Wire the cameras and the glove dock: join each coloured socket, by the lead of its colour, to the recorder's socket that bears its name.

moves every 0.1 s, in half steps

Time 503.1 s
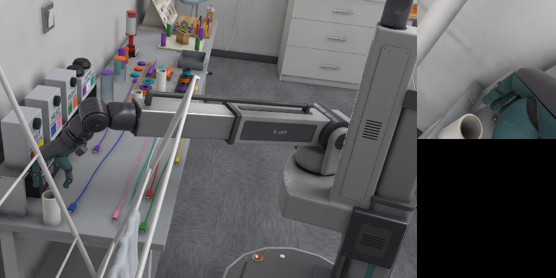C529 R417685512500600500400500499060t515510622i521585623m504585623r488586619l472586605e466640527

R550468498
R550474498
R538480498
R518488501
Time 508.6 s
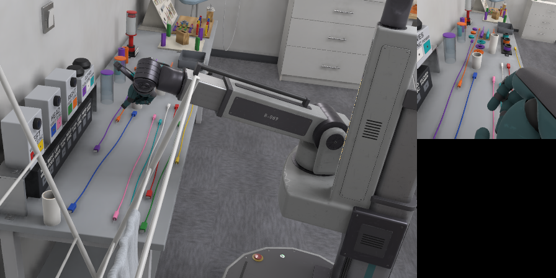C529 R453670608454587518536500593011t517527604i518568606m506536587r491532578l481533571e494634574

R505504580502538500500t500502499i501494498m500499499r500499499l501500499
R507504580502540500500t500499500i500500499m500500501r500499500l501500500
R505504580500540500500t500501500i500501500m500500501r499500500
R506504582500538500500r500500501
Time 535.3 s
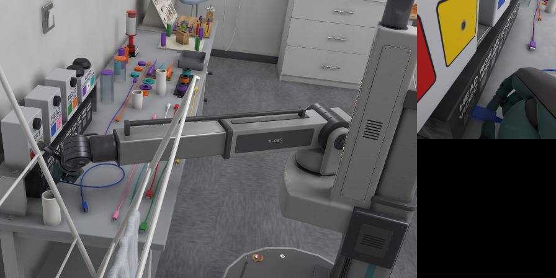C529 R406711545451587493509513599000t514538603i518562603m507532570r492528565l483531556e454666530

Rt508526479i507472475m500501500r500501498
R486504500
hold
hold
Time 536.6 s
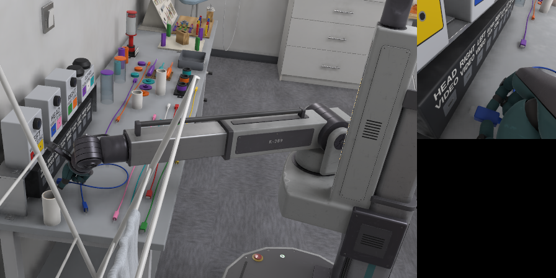C529 R415710544452587493509513599000t516537603i519561603m507533570r492529564l483531556e463665530

R560474496
R560474496
R560476498504498499500
R557480499508496501500
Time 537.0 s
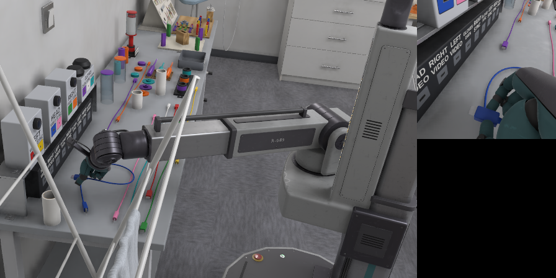C529 R428705543452587493508512599000t516537603i519561603m507533570r492529564l483531556e476661529

R538492500514490502500
R517510503521486503500
R503536504516490501500
R496552503506496501500
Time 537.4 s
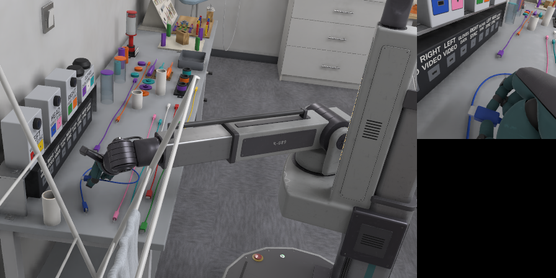C529 R433707544451587500500500600000t516537603i519561603m507533570r492529564l483531556e484666527

R496548503
R498534502
R498528502
R498526502
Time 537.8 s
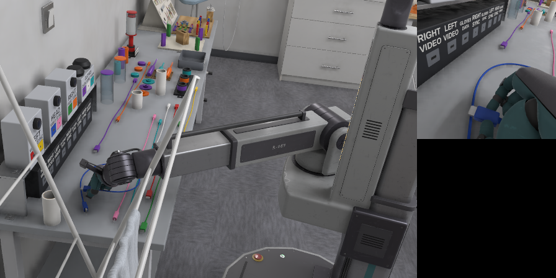C529 R433716544450587500500500600000t516537603i519561603m507533570r492529564l483531556e483673527

R498524502
R500522502
R500514502
R500504500500498500500
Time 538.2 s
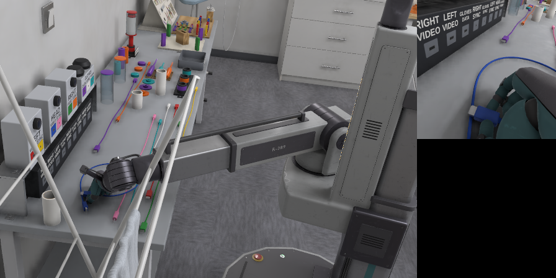C529 R433720544450587500500500600000t516537603i519561603m507533570r492529564l483531556e483677527

hold
hold
Rt505524481i506474480m500500501r499500500l500500502
Rt503512491i503485491m500501507r499501504l501499504
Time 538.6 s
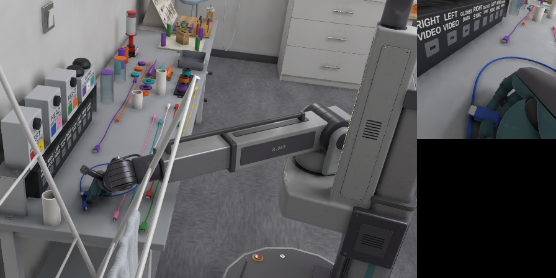C529 R433720544450587500499500600000t516537603i519561603m507533570r492529565l483531557e484677527

Rt500495499i499502500m500501513r499501506l500500508
Rt501489502i499509503m499503514r499502512l499501509
R498502502t500487503i499510503l499501507
Rt500487504i499509502
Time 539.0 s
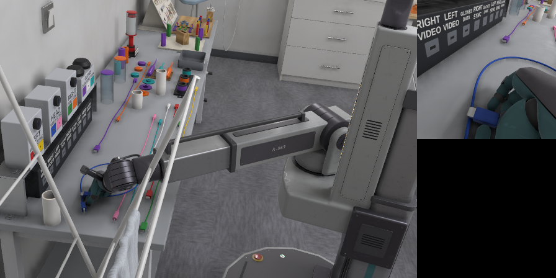C529 R433720544450587500499500600009t518528604i518568605m506535585r491531577l482531566e484677527

Rt500490501i499507501m500501502r500501502l500501506
Rt499493500i499505501
Ri499503501
Rt499504499i500496499r500500499l500501500
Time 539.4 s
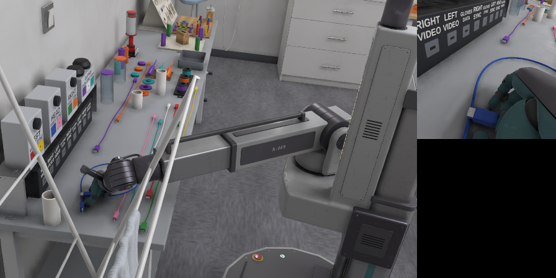C529 R433720544450587500499500600018t518522605i517572605m506536586r491532578l482532570e484677527

Rt500513496i502488495m500499496r500499496l501500498
Rt501521492i504480490m500498496l502499496
Rt501519493i503483492m500498496r500499496l502499496
Rt499492503i498510505m500501503r500500502l500501502
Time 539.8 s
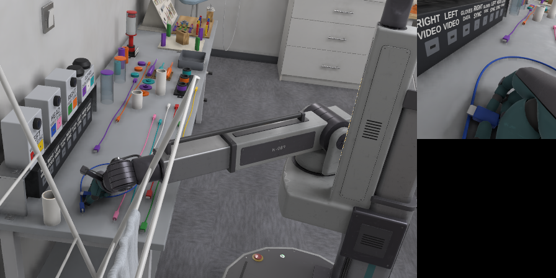C529 R433720544451587500499500600000t518533602i520559600m506534582r491531575l483531566e484677527

R498494502t498490503i496514507l500501502
R498486502t498488503i496515506m500501503
R498480502t499493501i499505501m500501502l500501502
R500476502t500499500i500499500l499501502
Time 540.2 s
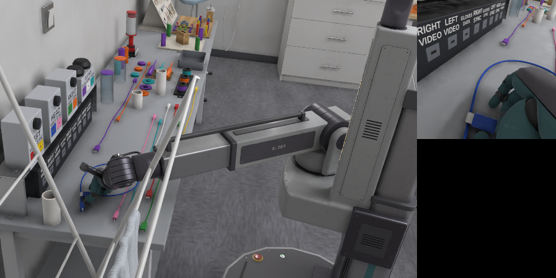C529 R433717544451587500499500600018t517522605i517573606m506536586r491531578l483532569e484675527

R500482502t501503499i501497499
R500490500l500500502
hold
R498500502t500501500
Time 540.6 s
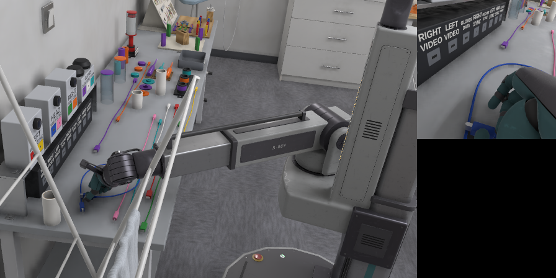C529 R433715543451587500499500600014t517525604i518571606m506536587r491531579l482532570e484673527

hold
R500492502t500502500i500496500
R500478502i500497499r500500499
R515478506500498500500t501510497i502489495m500499497r500499497l501500498
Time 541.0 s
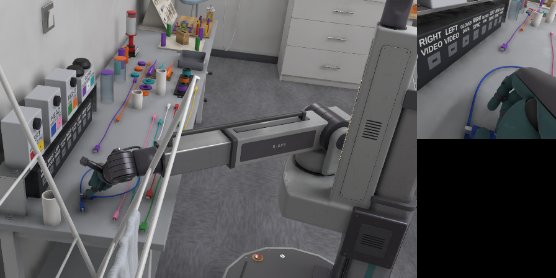C529 R433712544450587500499500600010t517527604i518568605m506536587r491531579l482532570e484671527

R538490510500492500500t500502500i500499500m499500500r500500499l500501500
R553502511500488500500t500505498i501494498m500500499r500500498l500500499
R548506510500488500500t500497501i499504502m500501501r500501500l500500502
R534506509500492500500t500497501
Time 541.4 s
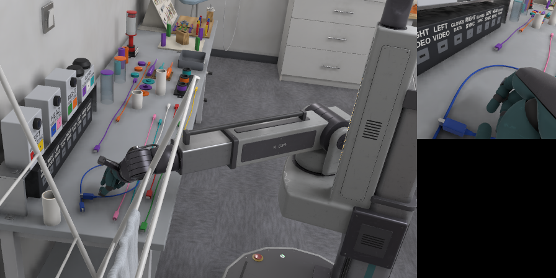C529 R442713545450587496492500600003t518532603i519563604m506536586r491531578l482532569e495670531

hold
hold
hold
hold
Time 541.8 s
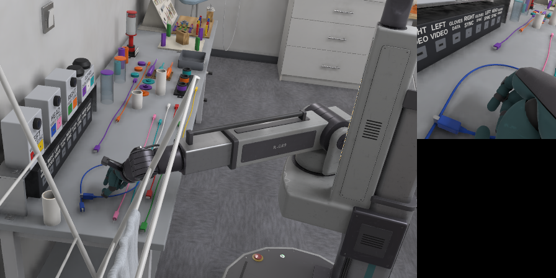C529 R444713545450587496491499600009t518528604i518567605m506537586r491532578l482532571e497671532

R487500496498494500500
R472502489498486500500
R463502486500482500500
R463504484500482500500
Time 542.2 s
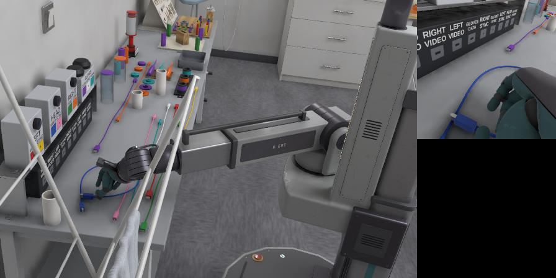C529 R438713543451587491481500598009t518528604i518567605m506537586r491532578l482532571e494671532

R469510487500484500500
R478516491500488500500
R489518494
R497518496
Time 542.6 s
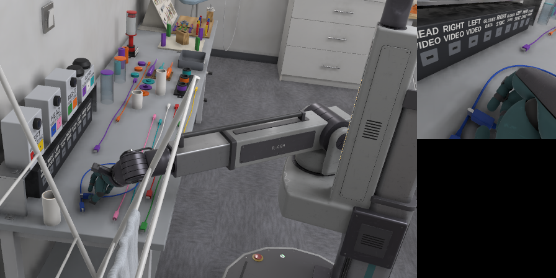C529 R434717540452587488474500597009t518528604i518567605m506537586r491532578l482532571e491673532

R501510494
R501500492
R500494490
R500492490
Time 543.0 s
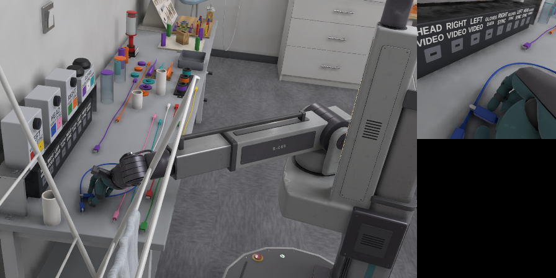C529 R435717538452587488474500597009t518528604i518567605m506537586r491532578l482532571e492674530

R501488492
R503486493
R514484502
R526484512
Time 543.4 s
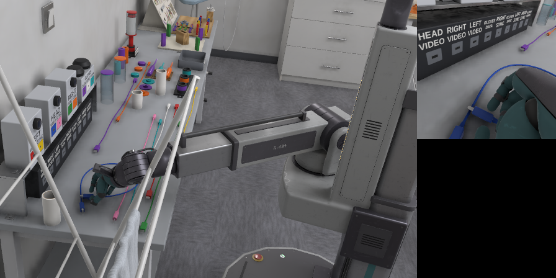C529 R437714537452587488474500597009t518528604i518567605m506537586r491532578l482532571e493672529

R536490520
R536496520
R523500514
hold
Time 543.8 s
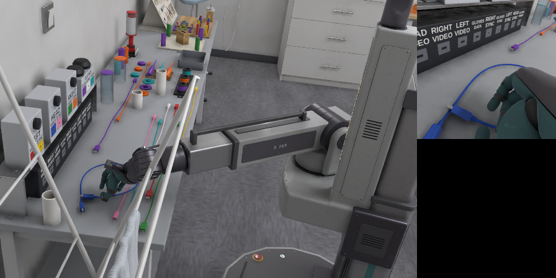C529 R443713540452587487474500597009t518528604i518567605m506537586r491532578l482532571e500671532

R498500502
hold
hold
hold
R484502503
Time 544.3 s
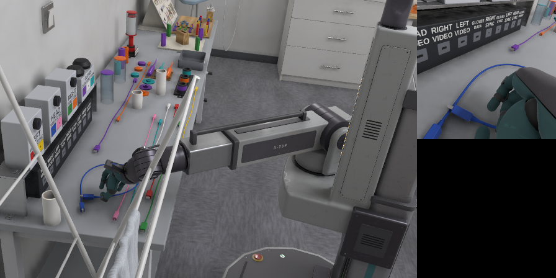C529 R443713540452587487474500597009t518528604i518567605m506537586r491532578l482532571e500671532

R468504501
R462508500
R464510502
R476516502
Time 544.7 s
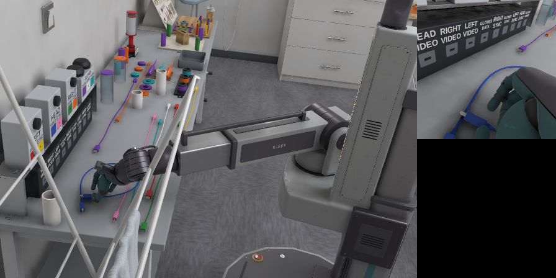C529 R436715540452587488474500597009t518528604i518567605m506537586r491532578l482532571e493672532

R490520500
R497514496
R501508492
R502502489
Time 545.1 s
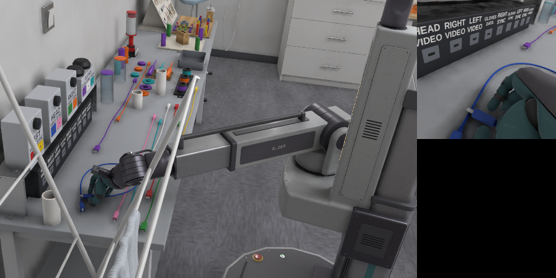C529 R434718539452587488474500597009t518528604i518567605m506537586r491532578l482532571e491675531

R502498489
R500496490
R500496490
R500496490
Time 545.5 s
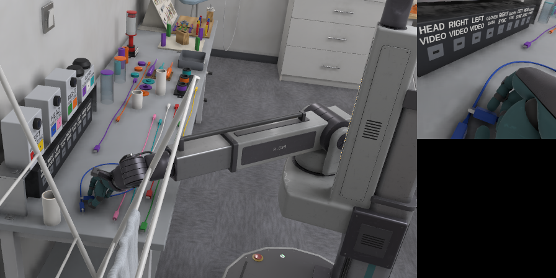C529 R435717537452587488474500597009t518528604i518567605m506537586r491532578l482532571e492674528

R500498490
R500498490
R500496490
R501488494
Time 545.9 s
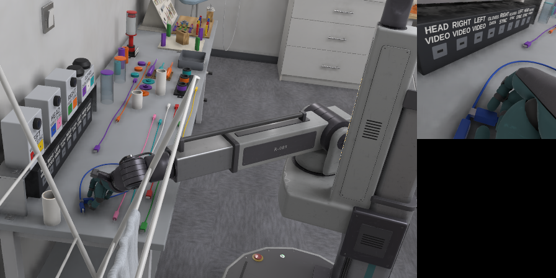C529 R435716534452587488474500597009t518528604i518567605m506537586r491532578l482532571e492674526

R504480501
R517480517
R529488530
R532496533
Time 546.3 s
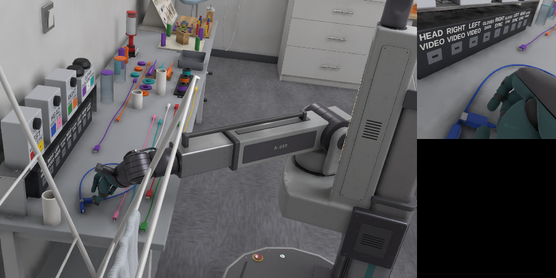C529 R439713536452587487474500597009t518528604i518567605m506537586r491532578l482532571e495671529

R529500530
R517500519
hold
hold
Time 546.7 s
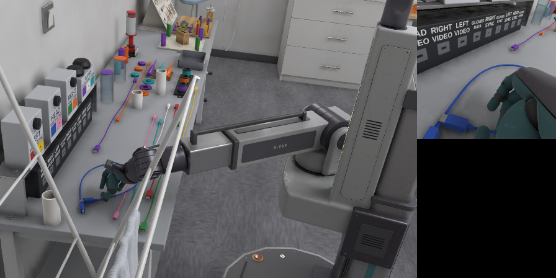C529 R443713540452587487474500597009t518528604i518567605m506537586r491532578l482532571e500671532

hold
R498500502500494500500
R501500504500488500500
R501500504498484500500
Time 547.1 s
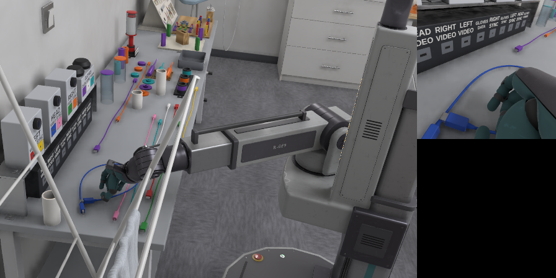C529 R443713540453587485469500595009t518528604i518567605m506537586r491532578l482532571e501671533

R501498504500480500500
R501498504500482500500
R501500504500486500500
hold
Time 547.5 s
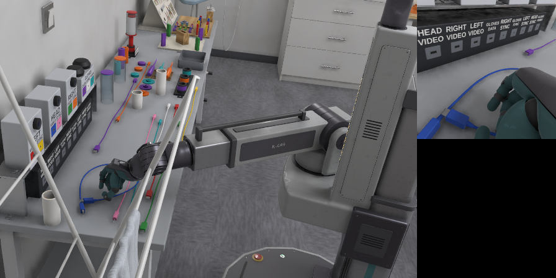C529 R443713540455587479458499591009t518528604i518567605m506537586r491532578l482532571e503671538

hold
hold
R485504494498498500500
R474510488
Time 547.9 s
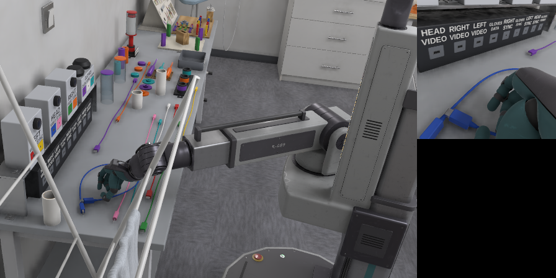C529 R441714539455586478457500590009t518528604i518567605m506537586r491532578l482532571e502671538

R469516485
R471516487
R478516491500498500500
R487518496
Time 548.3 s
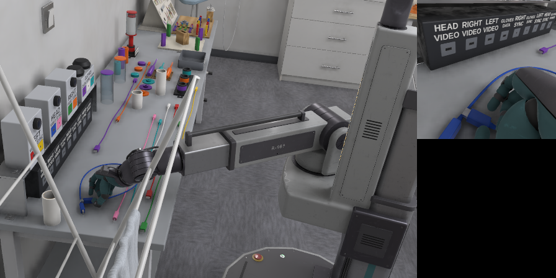C529 R436717537455587478456500590009t518528604i518567605m506537586r491532578l482532571e497674535

R494520499
R496518501
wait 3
R498504502
R498506502i499501501
hold
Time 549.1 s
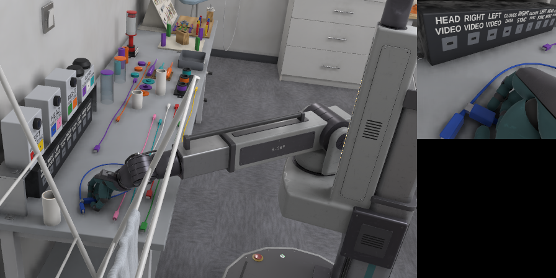C529 R436720536455586478456500590009t518528604i518567604m506537586r491532578l482532571e496677535

hold
Rt500503501i500498501
Rt499505500i500496500
hold
Ri500496500
Rt499502500i500496500
